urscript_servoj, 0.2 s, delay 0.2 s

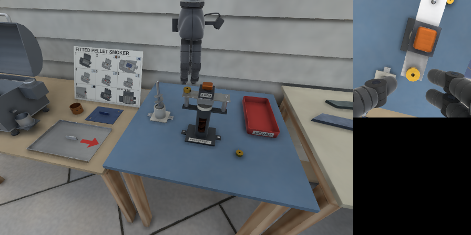R joints 139 4 -108 102 -65 45 -11, 601 178 272, 0 0 -100, -93 -37 0, 40, tips 0 -32 176, 15 30 178, -15 31 178. Torso joints 463. Base. Camera 134 30 508, 70 28 -65, 37 -93 0
servoj([2.4261, 0.0735, -1.8797, 1.7807, -1.1306, 0.7797, -0.1938])
rq_move(188)
set_thumb([0.000, -0.032, 0.176])
set_index([0.015, 0.030, 0.178])
set_middle([-0.015, 0.031, 0.178])
set_torso([0.463])
set_base([0.000, 0.000, 0.0000])

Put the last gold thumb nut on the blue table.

servoj([2.3750, 0.0799, -1.8375, 1.7867, -1.1863, 0.7358, 0.2424])
set_middle([-0.015, 0.030, 0.178])
set_base([0.000, 0.000, -0.0003])
